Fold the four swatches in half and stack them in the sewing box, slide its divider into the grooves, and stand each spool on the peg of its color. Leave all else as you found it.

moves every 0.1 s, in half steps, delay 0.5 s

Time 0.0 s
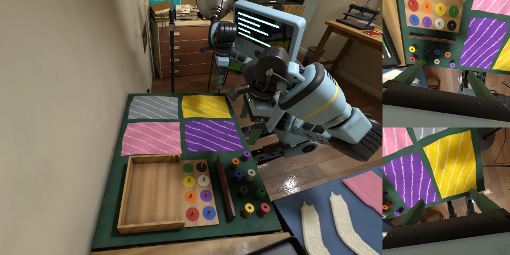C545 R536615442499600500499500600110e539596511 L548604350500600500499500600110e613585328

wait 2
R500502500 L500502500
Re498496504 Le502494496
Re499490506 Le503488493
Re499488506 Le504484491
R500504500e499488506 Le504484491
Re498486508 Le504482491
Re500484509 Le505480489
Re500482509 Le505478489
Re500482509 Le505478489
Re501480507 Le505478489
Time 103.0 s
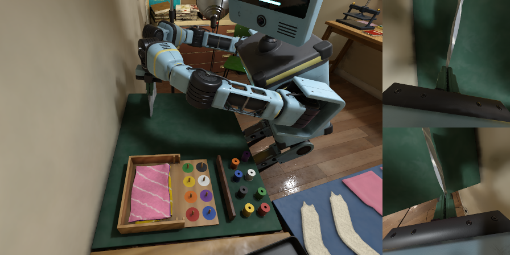C545 R455624462487599501401487502003e509591520 L454626426487599500599513498002e512578368

hold
R500500500
R500500500
hold
hold
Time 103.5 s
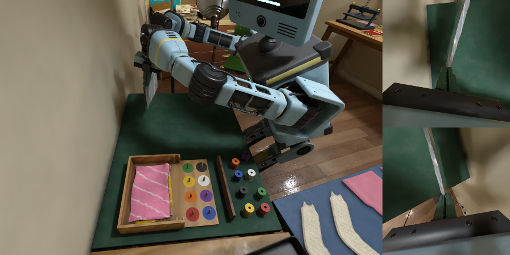C545 R457614461476597502403476509003e510587521 L452615425477597502597523490002e513573365

hold
hold
B499501504
B497506515
B494512530
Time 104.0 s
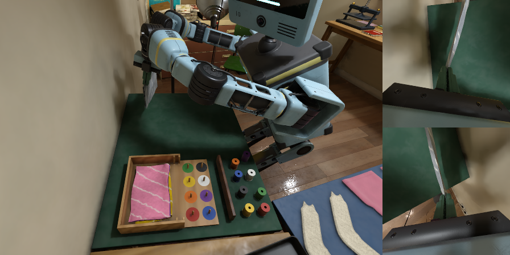C545 R457613461476597502403476510003e510587521 L452615425476597503597524490002e513573365

B491518545
B489523558
B487526566
B485527570
L502500501 B485527569
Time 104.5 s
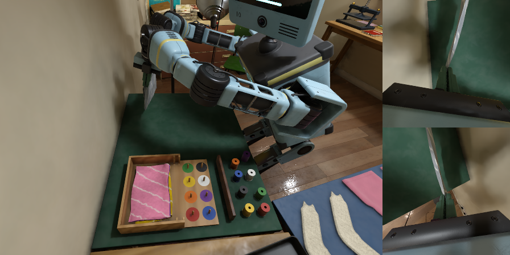C545 R457614453476597501403476506003e507587515 L453615417477597501597523494002e518573359

L501500503499500502500 B487525564
L499500502 B489521556
B491517545
B494512530
B497505514
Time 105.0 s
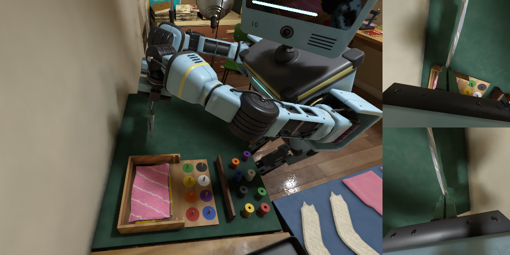C545 R465614402477597496405476482003e499587474 L471615366477597496596524518002e546573325

hold
hold
hold
hold
hold
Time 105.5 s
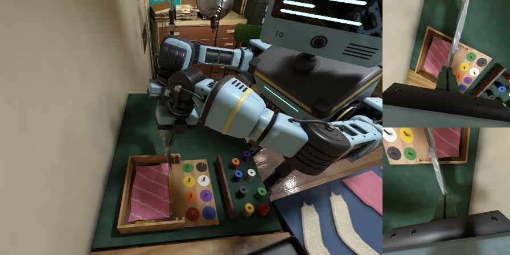C545 R476613373477597492408476469003e498587451 L486615339477597492592525531002e566573310

hold
hold
hold
hold
hold
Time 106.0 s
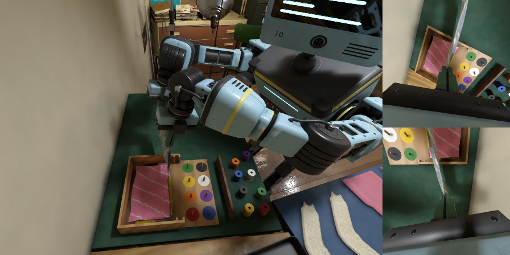C545 R476614374477597492408476469003e498587451 L486615339477597492592524531002e567573310

hold
hold
hold
hold
hold
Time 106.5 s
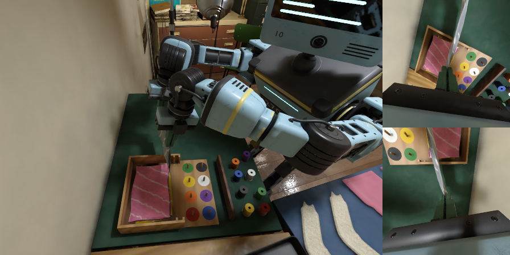C545 R476614374477597492408476469003e498587451 L486615339477597492592524531002e567573310

hold
hold
hold
hold
hold
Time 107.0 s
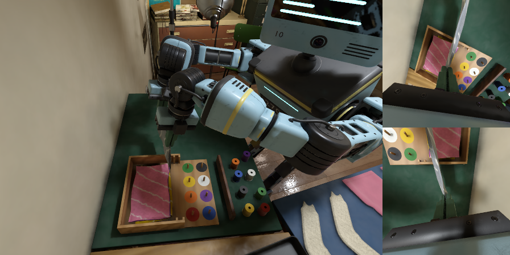C545 R476614374477597492408476469003e498587451 L486615339477597492592524531002e567573310

hold
R498500490499500502500 L496500489499500502500
R494500480500502504500 L491500478498502504500
R493500468498504508500 L485500466498504508500
R491500458498504510500 L480500458499504511500
R487500448499506513500 L476500447499506513500
R483500441497506516500 L473500441498506514500
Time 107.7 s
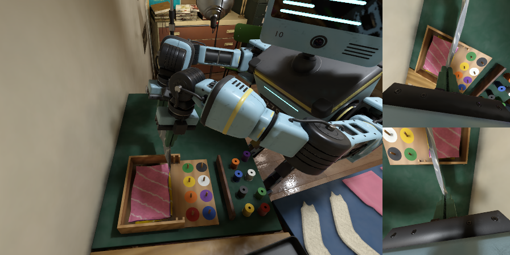C545 R476614374477597492408476469003e498587451 L486615339477597492592525531002e567573310

R483502441496506518500 L473500441497506516500
R483502446496506518500 L472500443496506518500
R483502448497508516500 L472500447496508518500
R481500451495508515500 L473502450495508515500e514508480
R483502457496506518500 L473504454495506515500e512504484
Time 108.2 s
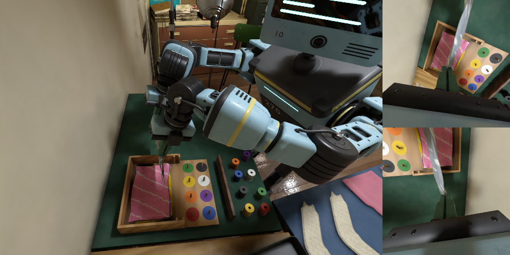C545 R473614363469595492409468473003e500586442 L481615328468594492591533527002e569575305

R483504461496506518500 L474502461496506518500
R483504466496508518500 L474504466497508516500
R480506471496508518500 L475504468497508516500
R480506477497506516500 L476506476497508516500
R480506482497506516500 L477506483496506518500
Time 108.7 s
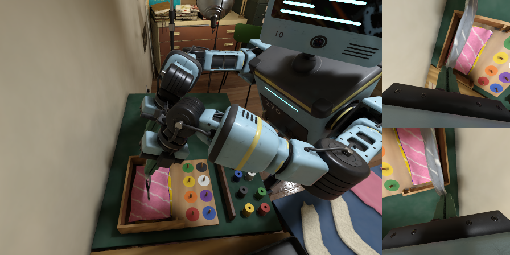C545 R468614349454588491414453480003e504585429 L473615313454588491586547520002e572578299

R482506487494506517500 L477506487496506518500
R482510492495506515500 L477510492497506516500
R482520496499504513500 L478520494499504513500
R484530497500502509500e501508498 L481530498498502508500
R485536499499500506500 L485536499499500506500
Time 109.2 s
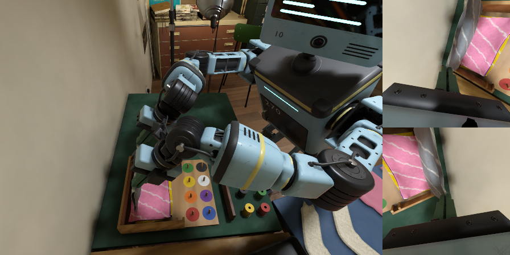C545 R462616340439579492422439488003e507586420 L466617304439579492578561511002e575582294

R487534500497500505500 L489534499
R491530500 L492530498501500503500
R496520498501500503500 L494520499500500504500
R498510499
hold
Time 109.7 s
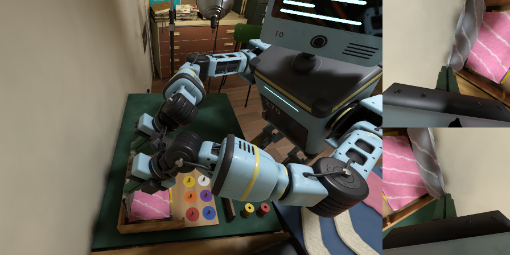C545 R458621339431572493428431492003e508588419 L461622303432573492572569508002e575587293

L500498500
hold
hold
hold
hold
